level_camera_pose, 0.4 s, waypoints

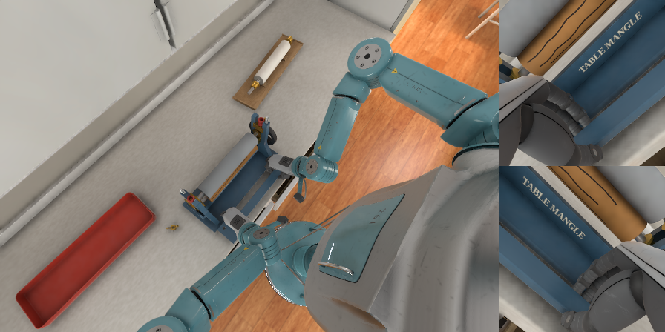R 100 771 266, -1 100 1, -78 -2 62, 22, tips 15 28 124, 20 65 125, 4 66 125. L -32 771 99, -1 100 2, 78 2 -62, 22, tips 15 -28 124, 21 -66 125, 3 -66 126. Base. Camera 801, 1 93 35, 100 -1 0
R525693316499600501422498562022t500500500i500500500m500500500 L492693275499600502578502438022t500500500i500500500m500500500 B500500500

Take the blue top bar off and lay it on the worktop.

R525695316499600502422498562008t502523492i500486495m500492497 L492695275499600502578502438008t502477492i499515495m501508497
